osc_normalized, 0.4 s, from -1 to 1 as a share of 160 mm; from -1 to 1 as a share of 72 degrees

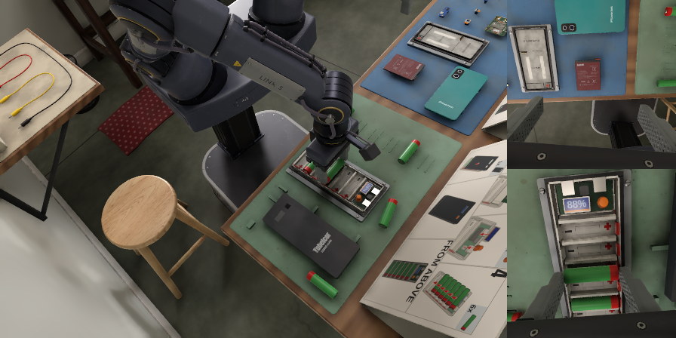R 487 -73 50, 0 0 -100, 13 -99 0, 64. L 411 279 235, 0 0 -100, 0 -100 0, 110. Base. Camera 780 -364 742, -51 20 -84, 63 75 -20

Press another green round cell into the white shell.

[-0.002, -0.001, -0.089, 0.000, 0.000, 0.000, 0.04, 0.000, 0.000, 0.000, 0.000, 0.000, 0.000, -1.00, 0.000, 0.000, 0.000]
